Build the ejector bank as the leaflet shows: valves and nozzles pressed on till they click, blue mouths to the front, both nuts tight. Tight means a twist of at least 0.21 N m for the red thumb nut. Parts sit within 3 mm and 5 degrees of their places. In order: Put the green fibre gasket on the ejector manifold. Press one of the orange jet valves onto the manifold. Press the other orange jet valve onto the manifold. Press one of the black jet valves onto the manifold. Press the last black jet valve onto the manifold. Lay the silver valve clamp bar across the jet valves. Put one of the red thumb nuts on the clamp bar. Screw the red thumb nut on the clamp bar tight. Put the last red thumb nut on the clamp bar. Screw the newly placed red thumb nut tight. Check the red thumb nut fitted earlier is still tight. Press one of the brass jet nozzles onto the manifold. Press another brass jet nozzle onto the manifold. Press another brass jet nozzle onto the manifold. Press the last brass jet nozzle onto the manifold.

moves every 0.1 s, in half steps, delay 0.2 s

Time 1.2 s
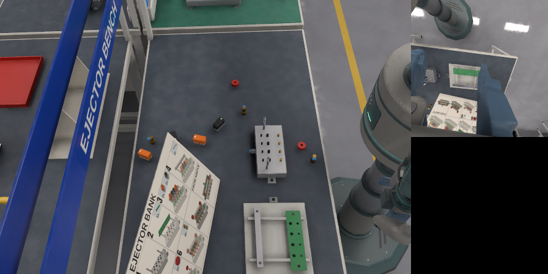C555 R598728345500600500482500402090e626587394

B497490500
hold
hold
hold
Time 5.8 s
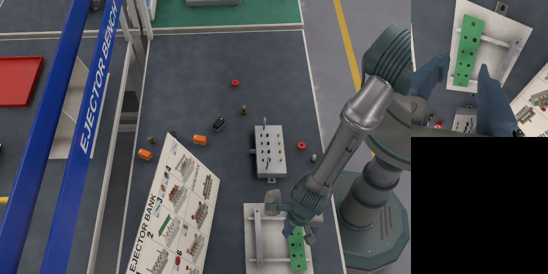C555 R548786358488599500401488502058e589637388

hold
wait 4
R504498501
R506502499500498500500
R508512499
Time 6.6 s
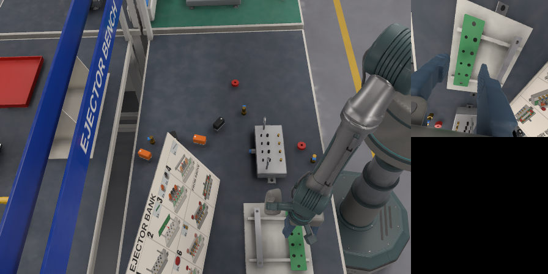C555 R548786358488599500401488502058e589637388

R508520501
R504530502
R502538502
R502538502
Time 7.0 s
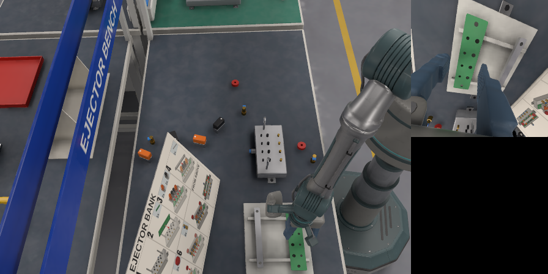C555 R549791358488599500401488501058e588641386

R504534502
R504522502500500502500
R506514501
R506506501
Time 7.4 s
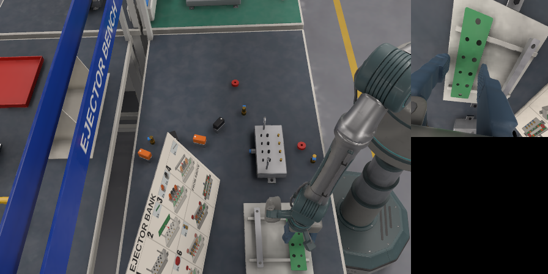C555 R549799358488599500401488501058e586647384

R504502502
hold
R502498504500500500477
hold
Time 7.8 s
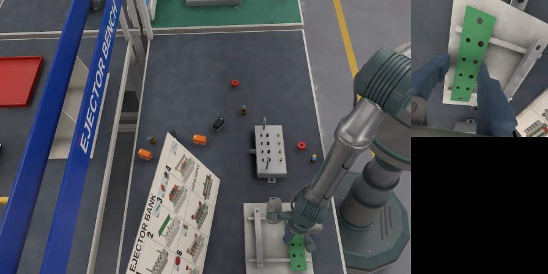C555 R550800357488599500401488501058e586649384

hold
hold
hold
hold
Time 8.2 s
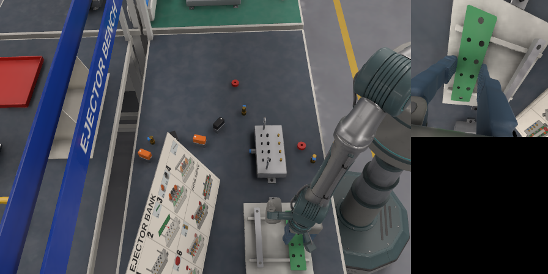C555 R550800358488599500401488501044e586649384

R504486502
R502472504500496500500
R502444514500476500500
R499422528500454500500
R498420544500440500500
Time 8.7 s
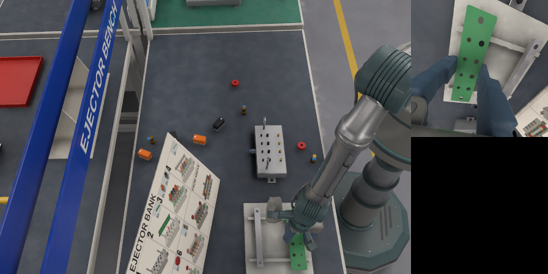C555 R550796358488599500401488498044e587643386

R499430556500436498500
R497436560500434498500
R497446564500432500500
R498458567500432500500
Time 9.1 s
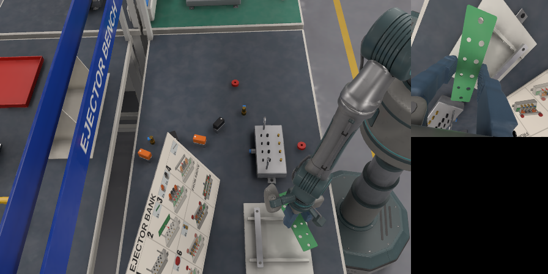C555 R549780368489599494412488455044e587627398

R497464569500432500500
R496472571502430501500
R495484576501428501500
R497494578502426499500
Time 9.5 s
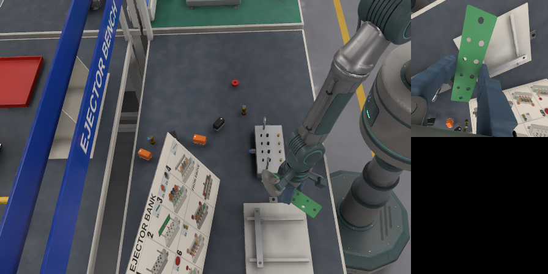C555 R548771383493599490445487417044e585619410

R496498586502420499500
R495498598500410500500
R496496607500400500500
R496496614502394500500
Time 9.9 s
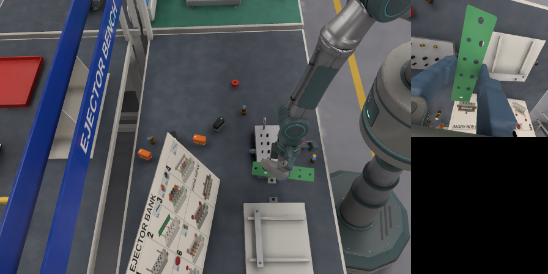C555 R546771400500599488500488401044e580618423

R495498615502390500500
R494498610502390501500
R496498596503392502500
R498500572504398501500
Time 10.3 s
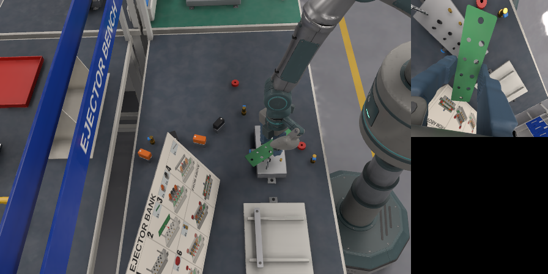C555 R545770424509599491572487431044e576619438

R498506546504414500500
R499520524502446499500
R500530508502476500500
R500524502502492502500
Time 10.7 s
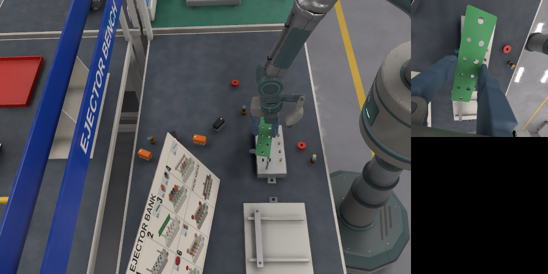C555 R544772438512599499599487492044e574621442

R502514500
hold
hold
hold
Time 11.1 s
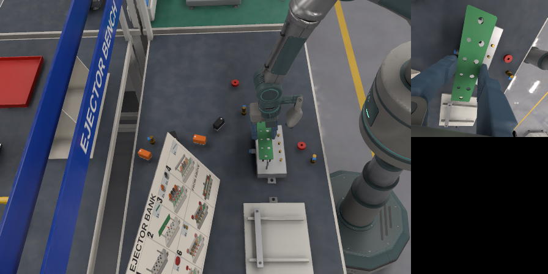C555 R543777438512599501599488498044e572624442

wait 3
R506498501498500500500
R510498501
R510498501
R510498501
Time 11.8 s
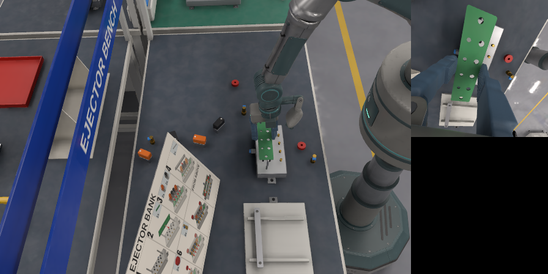C555 R544777438512599500599488498044e572624442

hold
hold
hold
hold
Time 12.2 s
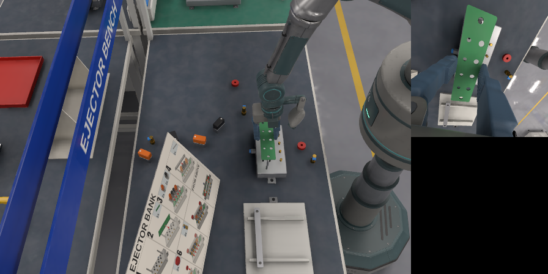C555 R545777438512599500599488498044e572624442

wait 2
R502500502
R502502500498498500500
R502504500
R502504502500500502500
R502504502
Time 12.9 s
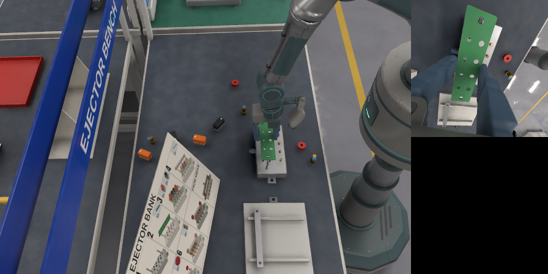C555 R545778438512599499599488499044e572625442

R504506502
R504510502
R502516500
R502524500
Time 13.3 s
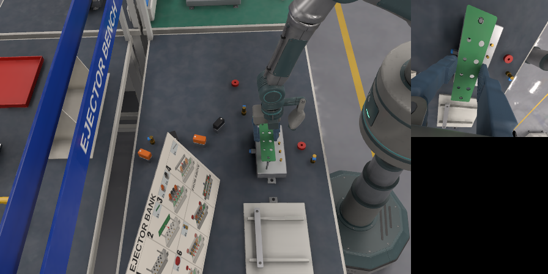C555 R545780438512599499599488499044e571626442

R500530500
R500536502
R502536502
R502532502
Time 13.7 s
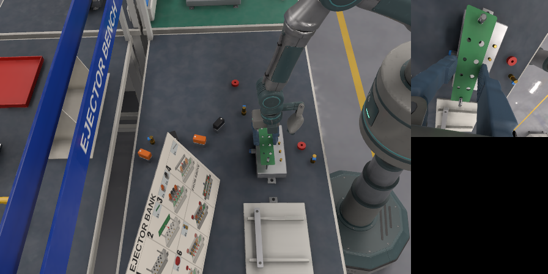C555 R545787438512599499599488499044e567632441

R502526502
R502518502
R502512500
R502508500
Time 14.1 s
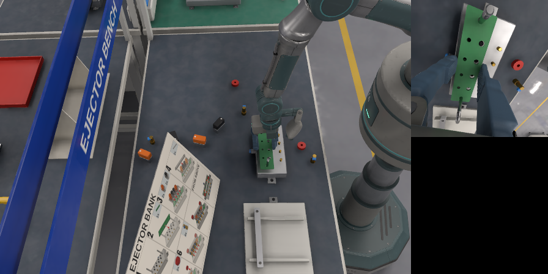C555 R545793438512599499599488499044e565638441

R502506502
R502504502
hold
hold
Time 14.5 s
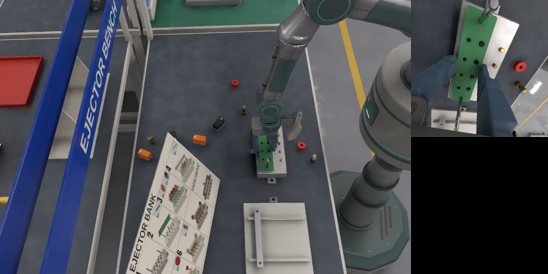C555 R545795438512599499599488499044e564639441

R502498500500500500510
hold
R502498502
hold
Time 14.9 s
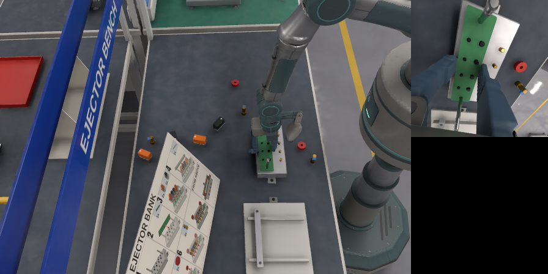C555 R545795438511599500599489499055e564639441

hold
hold
R504486500
R504472500
R502448502
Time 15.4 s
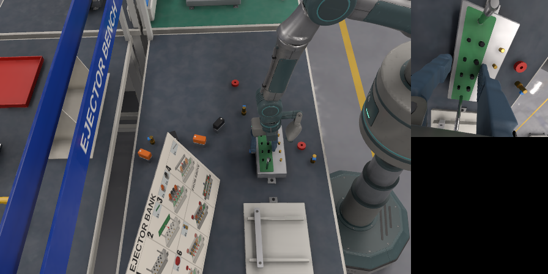C555 R545795438512599499599488499055e564639441

R502434502
R502444502
R502466502
hold
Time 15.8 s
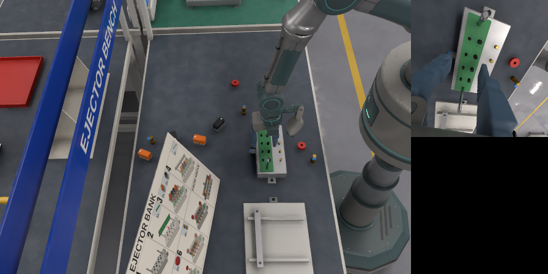C555 R545784438511599499599489499055e569629442

R502494502
hold
hold
hold
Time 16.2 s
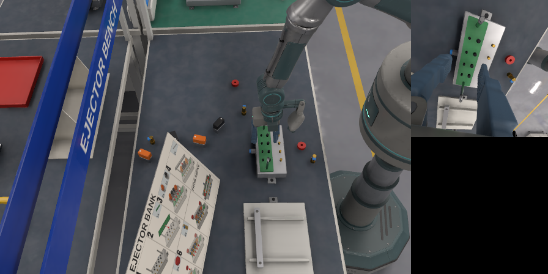C555 R545781438511599499599489499055e570627442

B507499500
B519497500
B531495500
B541494500
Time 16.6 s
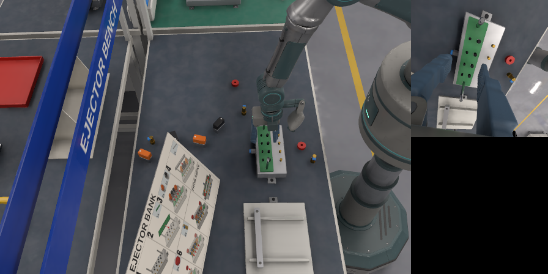C555 R543781439511599500599489499055e567628443

B548493501
B552493501
B552493500
B549493500
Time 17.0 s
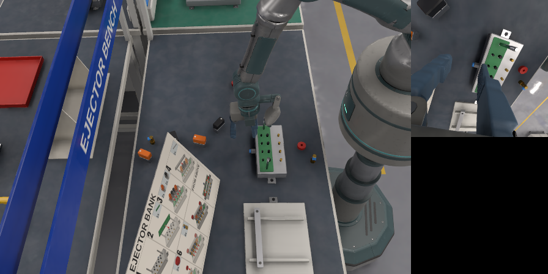C555 R523782446512599499599488499055e547628449

B542494500
B532495500
B519497500
hold
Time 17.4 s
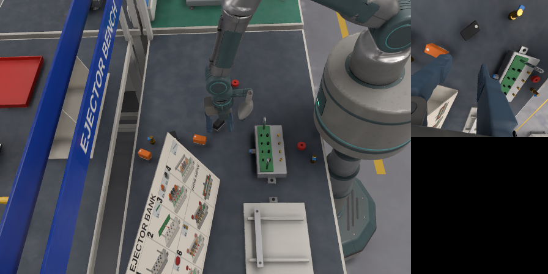C555 R505782452512599499599488499055e530627455

R506496499500500500500
hold
hold
hold
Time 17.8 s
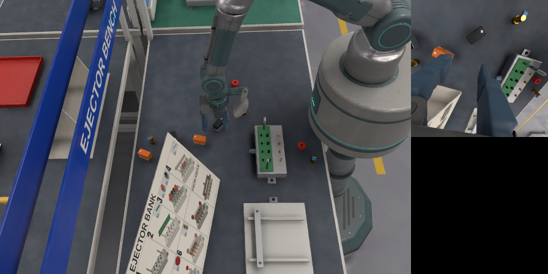C555 R504781452512599499599488499055e529627456

hold
hold
R496498504500512500500
R485498512502530502503
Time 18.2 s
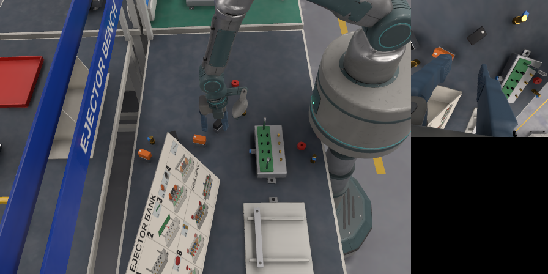C555 R504781452512599499599488499055e528627456

R463500524502558502500
R442502533504584501500
R420504539504596501500
R412504536504600500500
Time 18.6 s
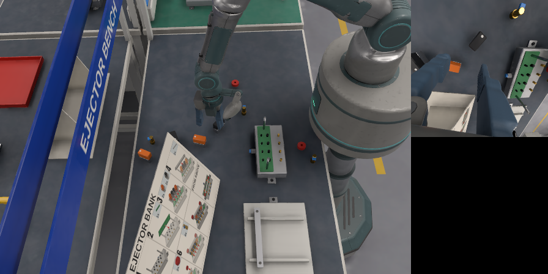C555 R496782457510599497590489459058e527630460

R410502527506600500500
R411502518507600498500
R414502508506602497500
R414504500505602497500
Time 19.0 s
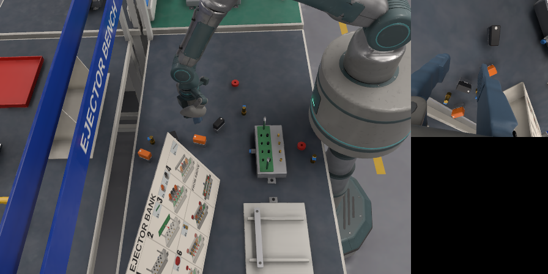C555 R476783463509599494536492407058e522639465

R415504488502600498500
R418502480502600496500
R420502470501600496500
R421504460500600496500
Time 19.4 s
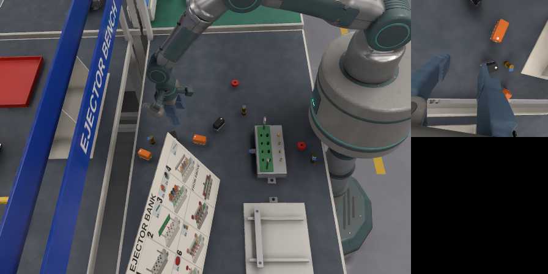C555 R456785461508599491461495408058e518651465

R424504449498602497500
R426502441497602497500
R432502438497600498500
R441504438494600498500
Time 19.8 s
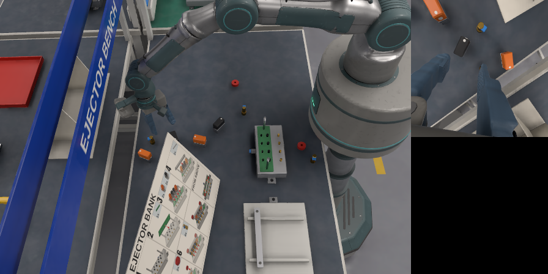C555 R439786450503599487408498461058e514666461

R453504448494596499500
R468502462494584500500
R484500478496556501500
R496500493498528501500
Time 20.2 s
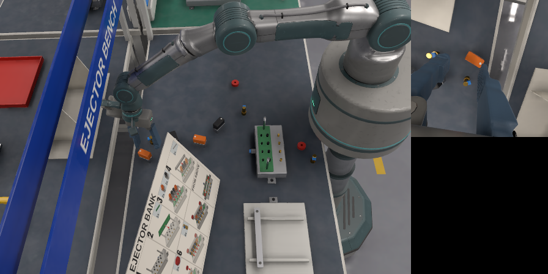C555 R428788439495599485405500531058e514675456

R502500499498510501500
hold
hold
R503500505501500502500
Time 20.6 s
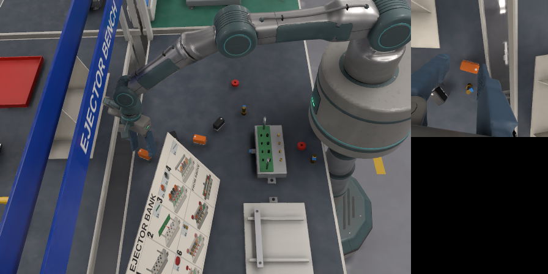C555 R427788438493598484410500543058e514676455

R502502508500502500500
R504510507500504500500
R503518505
R502526504
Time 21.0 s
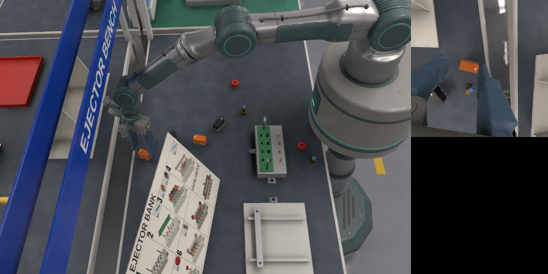C555 R426790439492599485410500544058e514677456

R502532504
R505536502
R505530502
R504518500
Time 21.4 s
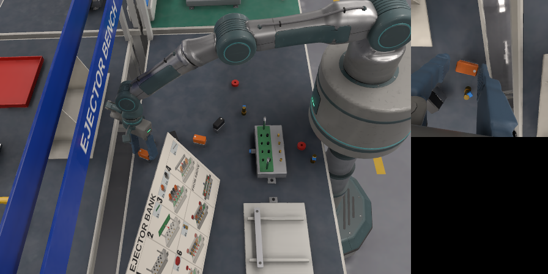C555 R426797439492599485410500545058e514685456

R507512501
R507504501
R507500501
hold
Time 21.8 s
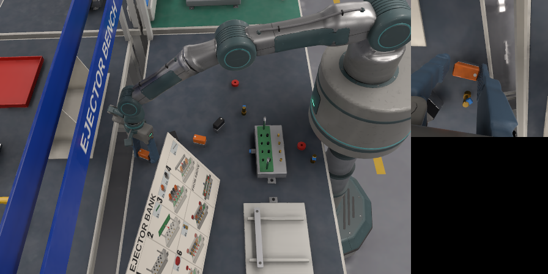C555 R427801439492599485411500545058e514688456

hold
R503496501500500500475
hold
R505498502
hold
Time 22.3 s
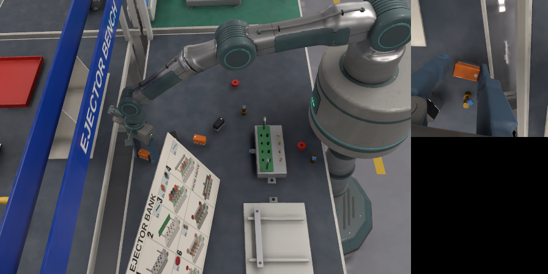C555 R427801439492599485411500545056e514689455

hold
hold
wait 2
R505488502
R508472503500496500500
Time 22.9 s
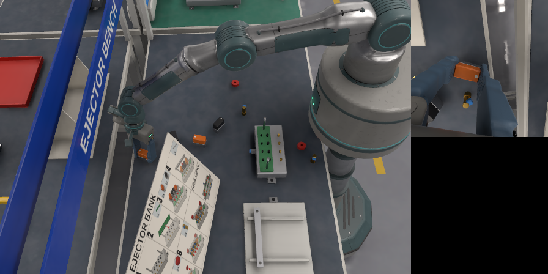C555 R427801439492599485410500545043e514688455

R516440510500480500500
R532416520502458499500
R557400536504430498500
R584396553506410498500
